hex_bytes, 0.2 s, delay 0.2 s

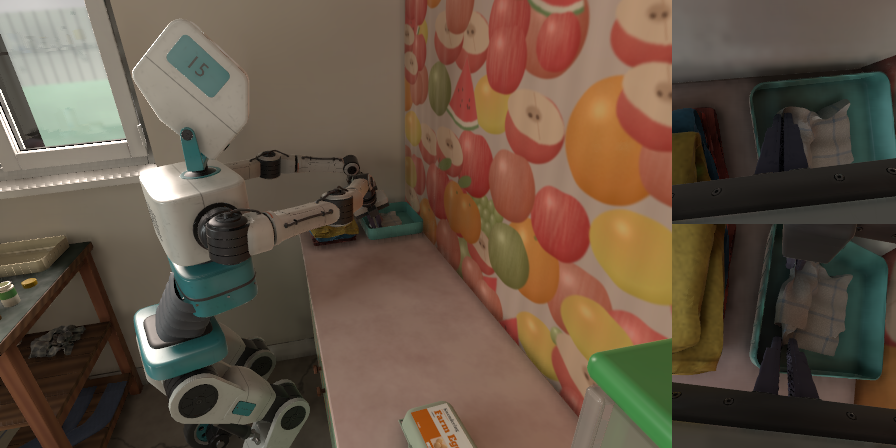R 108 663 1353, 21 87 45, 94 -31 16, 10. L 86 663 1482, 25 92 30, 94 -30 16, 2. Base. Camera 701, -3 43 90, 100 8 0

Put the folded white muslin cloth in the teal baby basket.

800800800800800800E35800800800800800800E42800800800
